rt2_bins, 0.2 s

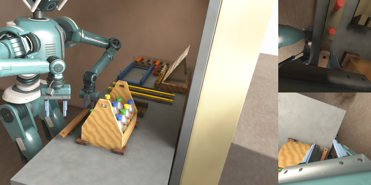R 306 -316 1005, 0 0 -100, -87 -49 0, 56. L 254 145 793, 0 1 -100, 100 -1 0, 28. Base. Camera 801 -1150 1539, -17 90 -40, 96 24 12

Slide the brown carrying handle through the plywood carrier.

0 128 128 128 128 128 128 125 135 138 151 128 128 128 255 128 128 128
